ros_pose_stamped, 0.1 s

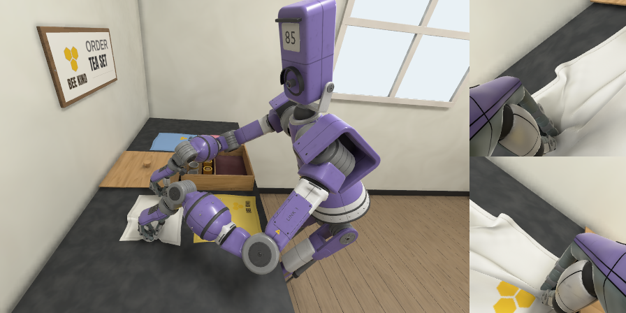R 595 -44 36, -2 0 -100, 100 0 -2, 0, tips 11 46 122, 16 57 126, 4 59 123, -12 54 122. L 584 138 15, 0 0 -100, -100 0 0, 0, tips 13 -42 123, 20 -53 126, 5 -56 124, -13 -50 122. Base. Camera 399 690 648, -11 -87 -49, -99 7 10
right_pose: {position: {x: 0.5945, y: -0.0438, z: 0.0364}, orientation: {x: -0.708, y: -0.706, z: 0.007, w: 0.005}}
right_gripper: {position: 0.0000}
right_thumb: {thumb_x: 0.0114, thumb_y: 0.0457, thumb_z: 0.1221}
right_index: {index_x: 0.0164, index_y: 0.0569, index_z: 0.1261}
right_middle: {middle_x: 0.0042, middle_y: 0.0590, middle_z: 0.1232}
right_ring: {ring_x: -0.0125, ring_y: 0.0535, ring_z: 0.1218}
left_pose: {position: {x: 0.5844, y: 0.1377, z: 0.0155}, orientation: {x: 0.707, y: -0.707, z: -0.002, w: 0.001}}
left_gripper: {position: 0.0000}
left_thumb: {thumb_x: 0.0127, thumb_y: -0.0415, thumb_z: 0.1228}
left_index: {index_x: 0.0199, index_y: -0.0532, index_z: 0.1263}
left_middle: {middle_x: 0.0046, middle_y: -0.0556, middle_z: 0.1238}
left_ring: {ring_x: -0.0126, ring_y: -0.0496, ring_z: 0.1217}
base: {forward: 0.0000, left: 0.0000, turn_left: 0.000}

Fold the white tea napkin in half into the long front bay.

right_pose: {position: {x: 0.5950, y: -0.0435, z: 0.0361}, orientation: {x: -0.708, y: -0.706, z: 0.007, w: 0.005}}
right_thumb: {thumb_x: 0.0180, thumb_y: 0.0687, thumb_z: 0.1101}
right_index: {index_x: 0.0198, index_y: 0.0366, index_z: 0.1177}
right_middle: {middle_x: 0.0047, middle_y: 0.0567, middle_z: 0.1220}
right_ring: {ring_x: -0.0125, ring_y: 0.0534, ring_z: 0.1217}
left_pose: {position: {x: 0.5831, y: 0.1398, z: 0.0102}, orientation: {x: 0.707, y: -0.707, z: -0.007, w: 0.003}}
left_thumb: {thumb_x: 0.0180, thumb_y: -0.0672, thumb_z: 0.1109}
left_index: {index_x: 0.0192, index_y: -0.0322, index_z: 0.1172}
left_middle: {middle_x: 0.0049, middle_y: -0.0511, middle_z: 0.1217}
left_ring: {ring_x: -0.0126, ring_y: -0.0495, ring_z: 0.1217}
base: {forward: 0.0002, left: 0.0001, turn_left: 0.000}
